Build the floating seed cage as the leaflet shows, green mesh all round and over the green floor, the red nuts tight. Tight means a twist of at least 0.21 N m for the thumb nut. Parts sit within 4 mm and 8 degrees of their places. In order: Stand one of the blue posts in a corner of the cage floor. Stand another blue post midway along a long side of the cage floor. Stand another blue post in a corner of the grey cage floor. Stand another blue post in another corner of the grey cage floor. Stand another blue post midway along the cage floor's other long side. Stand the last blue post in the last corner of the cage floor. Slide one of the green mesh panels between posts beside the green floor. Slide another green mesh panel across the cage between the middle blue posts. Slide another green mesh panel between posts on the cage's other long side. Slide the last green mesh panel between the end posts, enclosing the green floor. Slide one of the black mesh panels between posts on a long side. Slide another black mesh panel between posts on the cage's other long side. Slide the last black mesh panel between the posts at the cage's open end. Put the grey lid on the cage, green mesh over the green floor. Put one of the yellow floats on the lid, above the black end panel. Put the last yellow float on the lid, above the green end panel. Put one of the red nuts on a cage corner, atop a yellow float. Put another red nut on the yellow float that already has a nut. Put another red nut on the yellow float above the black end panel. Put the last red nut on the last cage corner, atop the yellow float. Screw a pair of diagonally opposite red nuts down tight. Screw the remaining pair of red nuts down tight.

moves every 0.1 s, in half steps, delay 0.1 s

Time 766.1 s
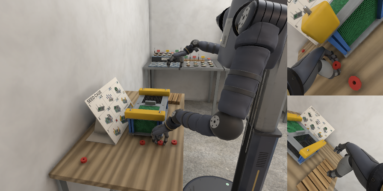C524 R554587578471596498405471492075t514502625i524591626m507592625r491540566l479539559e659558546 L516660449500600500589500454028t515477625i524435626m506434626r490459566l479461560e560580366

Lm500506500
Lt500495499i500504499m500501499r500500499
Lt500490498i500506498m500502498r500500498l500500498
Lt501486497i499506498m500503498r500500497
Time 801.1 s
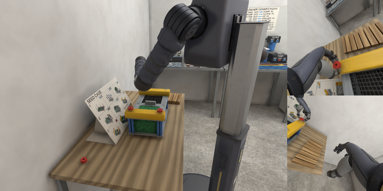C524 R596587598474596512413471540075t514502625i524591626m507592625r491540566l479539559e671558519 L494614557500600499505499400025t516475624i524435625m506435625r490457556l478458551e496573454

hold
hold
hold
L497502500t500491498
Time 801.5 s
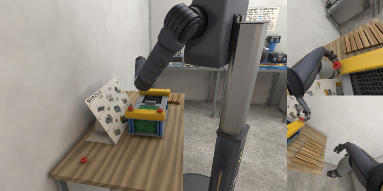C524 R596587599474596512413471540075t514502625i524591626m507592625r491540566l479539559e671558519 L494614557500600499505499400025t515475624i524435625m506436625r490457556l478458551e496573454

L497506503t500490498
L497508503
L499508501
L500506500
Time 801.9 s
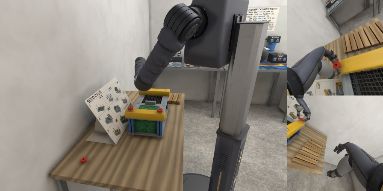C524 R596587599474596512413471540075t514502625i524591626m507592625r491540566l479539559e671558519 L494615558500600499505499400025t515475624i524435625m506435625r490457556l478458551e496573455

L500508500i500504499
L500508500t501490498
L501508499
L500506500
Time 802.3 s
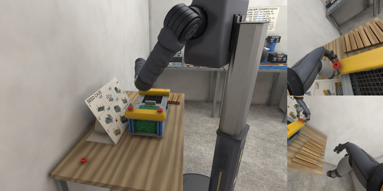C524 R596587599474596512413471540075t514502625i524591626m507592625r491540566l479539559e671558519 L493616558500600499505499400024t515475624i524435625m506435625r490457556l478458551e496573455

L500504500t500489497i499504499m500506498
hold
Lt500488497
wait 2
L500500500500542500500
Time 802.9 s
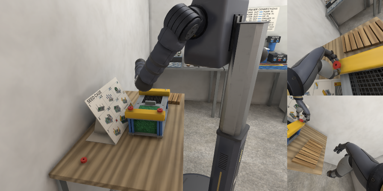C524 R596587599474596512413471540075t514502625i524591626m507592625r491540566l479539559e671558519 L494617558500600499505499400024t515474624i524435625m506435625r490457556l478458551e497573454

L500500500500586500500
L499500501500600500500
L500500500500600497500e459428562
L500500500500588497500e470420571
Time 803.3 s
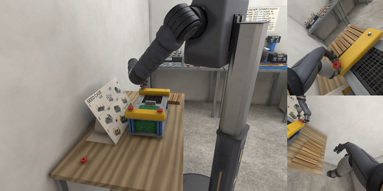C524 R596587598474596513413471540075t514502625i524591626m507592625r491540566l479539559e671558519 L494618558499600499448499415024t517474624i524435625m506436625r490457556l478458551e489566459

L499500501500574500500
L500500500500566500500e521434583
L500500500499550499500t497489498i499505499
L499500501500524500500
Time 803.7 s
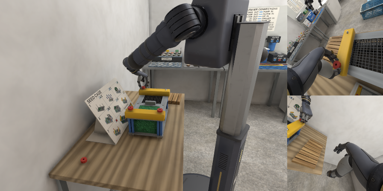C524 R596587598474596512413471540075t514502625i524591626m507592625r491540566l479539559e671558519 L494617558500600500411499454024t517474624i524435625m506435625r490457556l478458551e488550475

hold
hold
hold
L499500501t498495499i499503499m500503499
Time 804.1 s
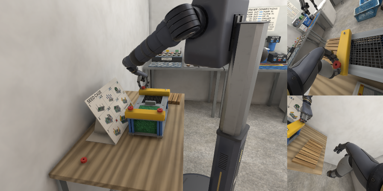C524 R596587598474596512413471540075t514502625i524591626m507592625r491540566l479539559e671558519 L494617558500600500409500460024t517474625i524435625m506435625r490457556l478458551e490547480

L499498501t500501500i500501500m500501500e492494500
L499496501t500502500i500499500m500499500e490492501
L499494501t500503500i500497500m500497500e490492498
L499482499t500503500i500496500m500496500e482492492
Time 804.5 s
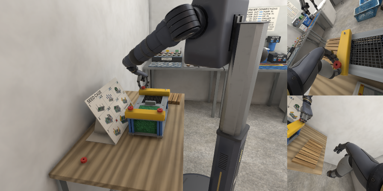C524 R596587599474596512413471540075t514502625i524591626m507592625r491540566l479539559e671558519 L494617558499600500409499460027t518476625i524433626m506434626r490457556l478458551e489546480

L499468499t499507500i500492500m500491500r500501502l500501501e475488487
L500464497t499509500i500489500m500488500r500504504l501503503e471484491
L501466499t498507500r500501505l501502505e474480492
L501478499r500501503
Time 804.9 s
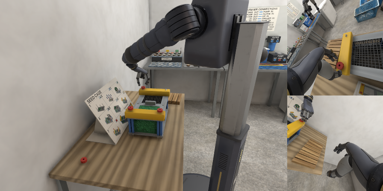C524 R596587599474596512413471540075t514502625i524591626m507592625r491540566l479539559e671558519 L493611558499600500409499460046t517484625i524423626m506423626r490459559l478461553e484543477

Li499499500m501499500r500499504l500500502
L500500500l500500502
Lr500500503
Ll501500502 B500500501
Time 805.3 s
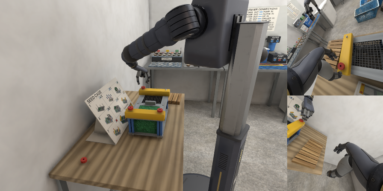C524 R596587599474596512413471540075t514502625i524591626m507592625r491540566l479539559e671558519 L493609558499600500409499459051t515486625i523421625m507421626r490459563l478461557e482541476

Lr500500502 B500500510
Lr500500502l500500502 B500500527
R496500498 Lr500501501 B500500545
L495502497r500501501l500500501 B500500557
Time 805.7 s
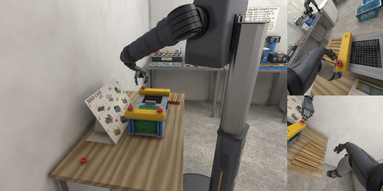C524 R588587599473596511411471536075t514502625i524591626m507592625r491540566l479539559e669558522 L488609553499600500411499455051t515486625i523421625m507421626r490459566l479461559e481541473

L493502495 B500500560
B500500556
B500500545
B500500528
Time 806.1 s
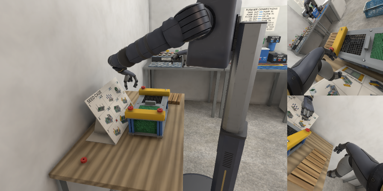C524 R561587597472596506406471520075t514502625i524591626m507592625r491540566l479539559e655558536 L471609534500600500420500440051t515486625i523421625m507421626r490460566l479461560e479541455

L505498504
R505500502
hold
hold
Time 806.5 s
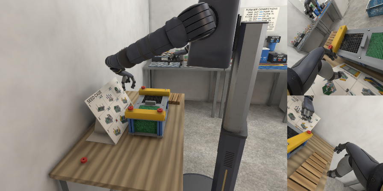C524 R558587597471596505406471517075t514502625i524591626m507592625r491540566l479539559e651558539 L469609531500600500422500437051t515486625i523421625m507421626r490460566l479461560e479541450

hold
hold
hold
hold
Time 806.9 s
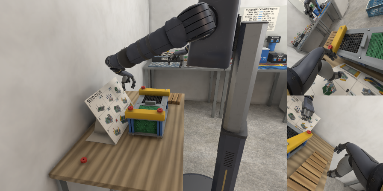C524 R558587597471596505406471517075t514502625i524591626m507592625r491540566l479539559e651558539 L469609531500600500422499438051t515486625i523421625m507421626r490460566l479461560e479541450

L499480498
L496456493500498500500
L488436472500492500500
L479430450502484499500
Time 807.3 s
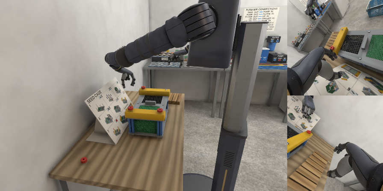C524 R558587597471596505406471517075t514502625i524591626m507592625r491540566l479539559e651558539 L469602530499600500423499436051t515486625i523421625m507421626r490460566l479461560e477540448

L468438429501476497500
L460454415501468497500e460486383
L457472405503464496500e469490376
L456484401503464496500e484496378
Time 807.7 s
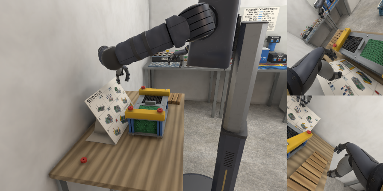C524 R558587597471596505406471517075t514502625i524591626m507592625r491540566l479539559e651558539 L461590514500600501437501422051t515486625i523421625m507421626r490460566l479461560e467537426

L456494401501464497500e496498383
L456498401502464499500e505494387
L456500401504464498500e513492390
L455500400504464498500
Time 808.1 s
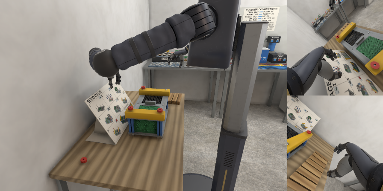C524 R558587597471596505406471517075t514502625i524591626m507592625r491540566l479539559e651558539 L451589492501600503461503408051t515486625i523421625m507421626r490460566l479461560e465536399

L455502400502464499500
L454500402502464499500
L456500401502464499500
L456500401502464499500
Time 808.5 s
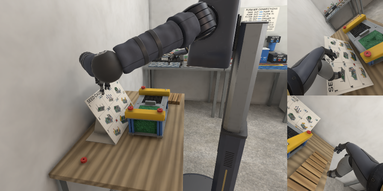C524 R558587597471596505406471517075t514502625i524591626m507592625r491540566l479539559e651558539 L441589471501600505488505401051t515486625i523421625m507421626r490460566l479461560e470533377

L456502401502464499500e535474428
L456502401503464501500e535468432
L456508401503464501500
L456514403503464501500
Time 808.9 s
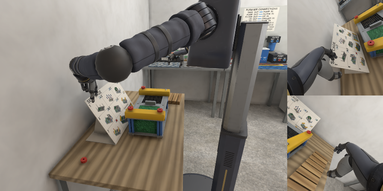C524 R558587597471596505406471517075t514502625i524591626m507592625r491540566l479539559e651558539 L431589449499600507516508402051t515486625i523421625m507421626r490460566l479461560e478528361

L457524405503464501500
L457534409501464502500
L462554418501466502500
L469572431503472501500
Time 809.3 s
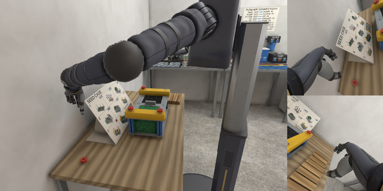C524 R558587597471596505406471517075t514502625i524591626m507592625r491540566l479539559e651558539 L422596428496600509542510410051t515486625i523421625m507421626r490460566l479461560e486524351

L477588451500480500500
L486600473500488500500
L494608489e493554531
L498608496
